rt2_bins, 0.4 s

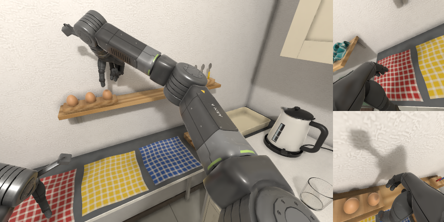R 623 -361 404, 19 10 -98, 45 -89 0, 60, tips 15 9 125, 24 84 126, 6 85 126, -10 40 66, -22 39 60. L 513 -17 135, 0 0 -100, -100 0 0, 96, tips 15 12 123, 21 -106 124, 4 -106 125, -13 -107 122, -28 -104 102. Base. Head -49 30. Camera 54 -70 602, 57 -65 -50, -75 -66 0

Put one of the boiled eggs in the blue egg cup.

0 144 132 108 128 130 128 94 128 128 128 128 128 128 128 128 128 128 128 128 128 128 128 128 128 128 128 128 128 0 128 128 128 128 128 128 128 128 128 128 128 128 128 128 128 128 128 128 128 128
